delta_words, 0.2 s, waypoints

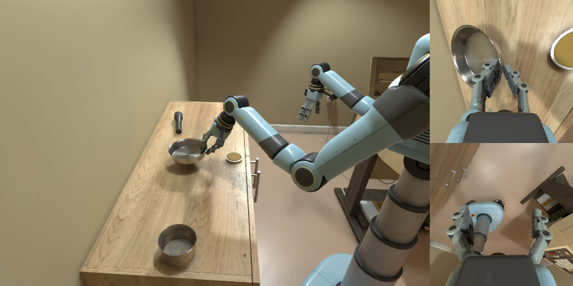R 470 582 1193, 0 100 0, 75 0 66, 104. L -32 565 863, -45 88 15, 88 47 -7, 8. Camera 1482, 0 52 85, 100 -1 0

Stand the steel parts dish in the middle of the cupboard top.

R right 0 tipaway 0 L right 7 up 2 away 42 cw 7 tipleft 1 close 8
